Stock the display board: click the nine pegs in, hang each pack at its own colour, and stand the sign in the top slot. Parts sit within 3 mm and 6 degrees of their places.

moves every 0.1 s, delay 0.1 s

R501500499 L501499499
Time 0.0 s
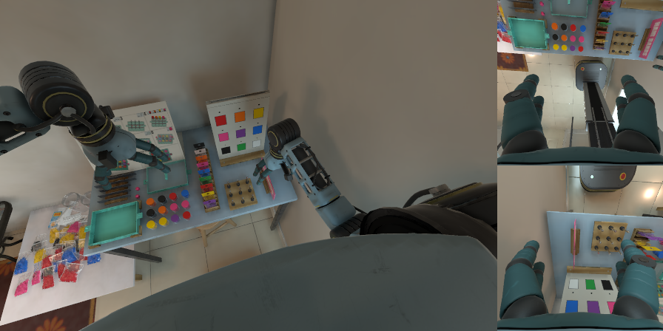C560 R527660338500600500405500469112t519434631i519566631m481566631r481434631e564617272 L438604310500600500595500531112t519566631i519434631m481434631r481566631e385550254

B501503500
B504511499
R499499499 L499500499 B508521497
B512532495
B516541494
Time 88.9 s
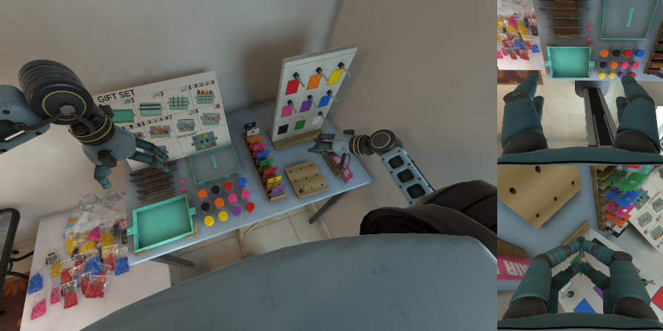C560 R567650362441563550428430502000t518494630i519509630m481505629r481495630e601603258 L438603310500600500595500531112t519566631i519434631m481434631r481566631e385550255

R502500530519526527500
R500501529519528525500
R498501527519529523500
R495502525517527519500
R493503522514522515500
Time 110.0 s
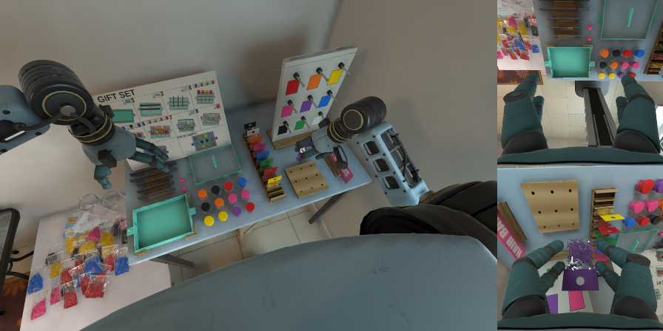C560 R554632344475595519406481471045t519469631i519531631m481532631r481468631e597605265 L438603310500600500595500531112t519566631i519434631m481434631r481566631e385550255

R531494563517501494500
R524497558519500493500
R516499550519500493500m500497499
R509500536516500495500r500503499
R504500522511501496500
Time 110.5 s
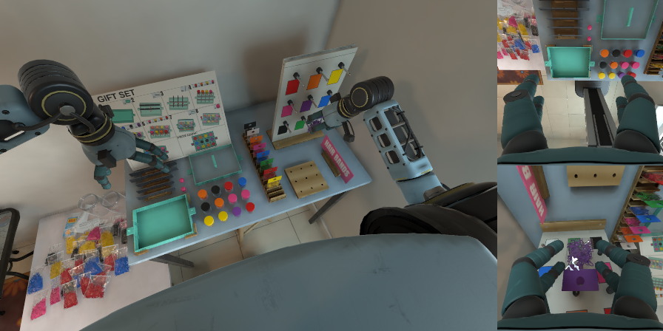C560 R565630370482590540405495468045t519469631i519531631m481531631r481468631e599602277 L438603310500600500595500531112t519566631i519434631m481434631r481566631e385550254

R501500510r500504500
hold
R499500500502500500500
hold
Rm500496500
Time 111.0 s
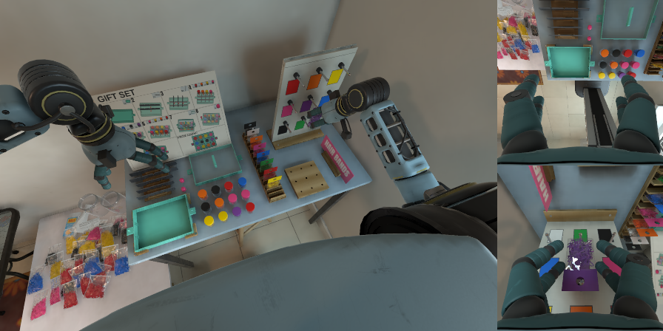C560 R566630374484587547405500468045t519469631i519531631m481532631r481469631e598602278 L438603310500600500595500531112t519566631i519434631m481434631r481566631e385550255

hold
hold
R500500500
R499500501
R498500502
R497500504
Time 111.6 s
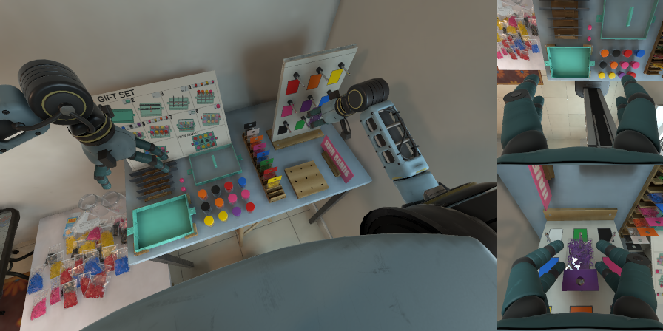C560 R566630375484587547405500468045t519469631i519531631m481531631r481469631e598602278 L438603310500600500595500531112t519566631i519434631m481434631r481566631e385550255

R496500507
R495499510r500504499e492501512
R495499513e490501514
R494499514
R495500513m500495499
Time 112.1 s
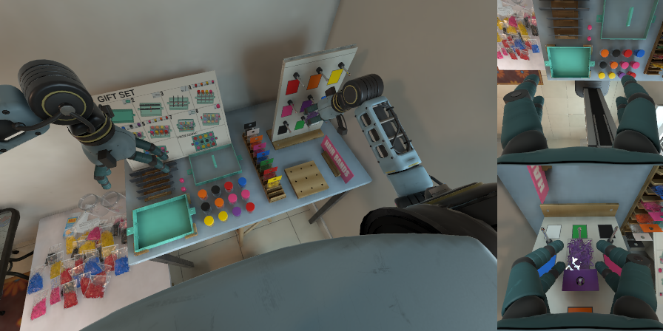C560 R564631379484587547405500468045t519469631i519531631m481532631r481469631e596602282 L438603310500600500595500531112t519566631i519434631m481434631r481566631e385550255

R496501511
R497501507r500504500
Rt500494500i500506500m500501500r500499500
Rm500502500r500498500
R500500499m500503500r500498500
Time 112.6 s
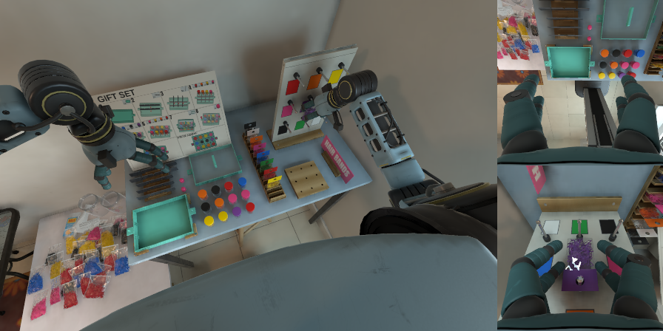C560 R562631383484587547405500468050t519466631i519533631m481532631r481468631e593602286 L438603310500600500595500531112t519566631i519434631m481434631r481566631e385550254

Rm500503500r500497500
Rm500503500r500497500
Rm500503500
hold
Rr500499500
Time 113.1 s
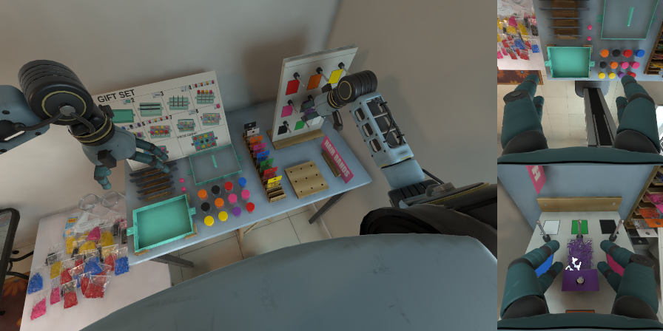C560 R562632383484587547405500468056t519464631i519536631m481536631r481464631e593602286 L438603310500600500595500531112t519566631i519434631m481434631r481566631e385550254

hold
hold
hold
hold
R499499498
hold
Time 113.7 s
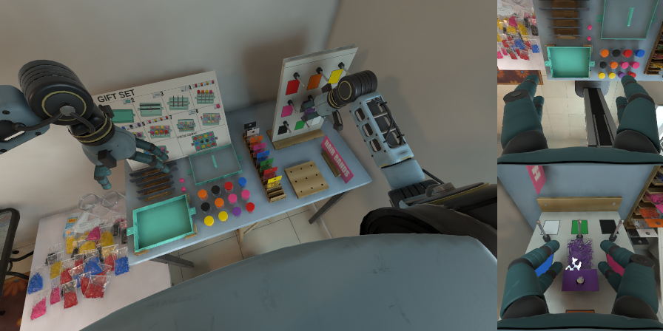C560 R562632383484587547405500468056t519464631i519536631m481536631r481464631e593602286 L438603310500600500595500531112t519566631i519434631m481434631r481566631e385550254

hold
hold
R502499495
R503499489
R503501477
R499503466
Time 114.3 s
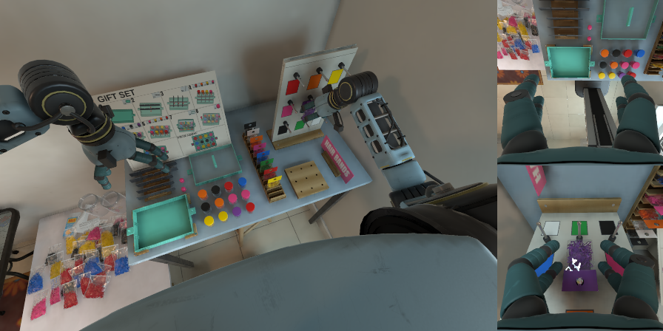C560 R563631382484587547405500468056t519464631i519536631m481536631r481464631e594602284 L438603310500600500595500531112t519566631i519434631m481434631r481566631e385550254

R491508454
R481513445e503510457
R471519439e498511453
R464522436t500497500i500503500m500503500r500496500e494510451
R460524435e492508452
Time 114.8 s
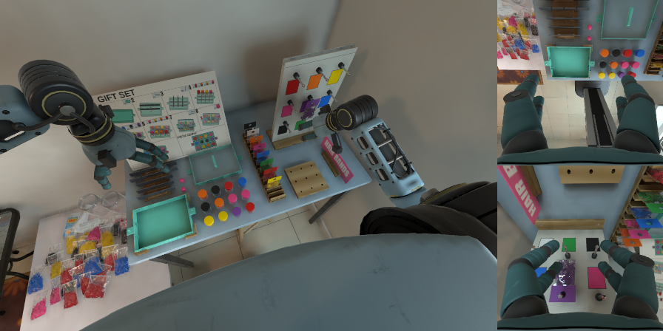C560 R557636362484586548405500468056t519464631i519536631m481536631r481464631e597605268 L438603310500600500595500531112t519566631i519434631m481434631r481566631e385550255

R459526435r500497500e490505453
R459528437e488503455
R460529441e485502458
R463530449e484501464
R468528458
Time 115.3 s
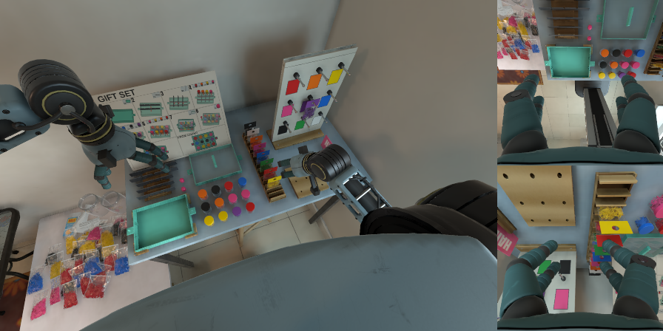C560 R541646338485586548405501469062t519461631i519539631m481539631r481461631e592608247 L438603310500600500595500531112t519566631i519434631m481434631r481566631e385550255

R477523472
R487516484
R494509492
hold
hold
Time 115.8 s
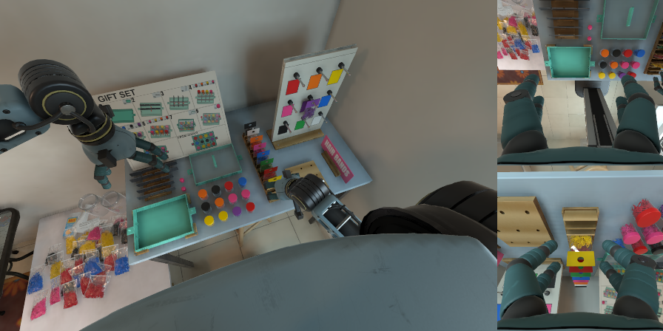C560 R530657324484586548405500468062t519461631i519539631m481539631r481461631e588608239 L438603310500600500595500531112t519566631i519434631m481434631r481566631e385550255

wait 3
R501500500
R502500500
hold
R501500500
hold
